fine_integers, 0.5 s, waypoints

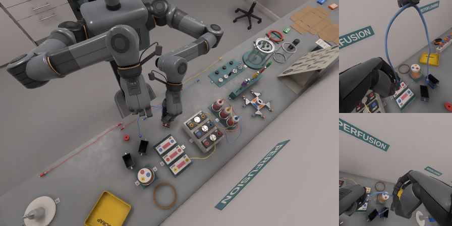R 583 -81 1282, 1 5 -100, 96 -28 0, 0, tips 18 37 108, 24 50 109, 6 44 65, -13 42 58. L 579 -4 1127, -3 -34 -94, -99 10 0, 0, tips 14 -40 122, 25 -59 126, 6 -46 120, -13 -41 59. Base. Camera 809 -139 1780, -33 23 -92, 46 89 6
58266,-8080,128216,-24863,-18677,-565,0,1753,3656,10784,2416,4992,10932,560,4400,6512,-1344,4194,5798,57900,-433,112689,19220,-21250,3376,0,1410,-3997,12178,2452,-5873,12588,560,-4586,12050,-1330,-4056,5894,0,0,0

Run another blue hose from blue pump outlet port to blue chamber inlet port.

58536,-8273,128019,-23175,-17426,-3095,0,1757,4099,10596,2321,4542,10649,560,4402,6503,-1334,4198,5790,58241,1637,122823,19517,-20666,3734,0,2607,-8386,9382,2149,-2255,10716,560,-3056,11002,-1326,-4136,5769,0,0,-3
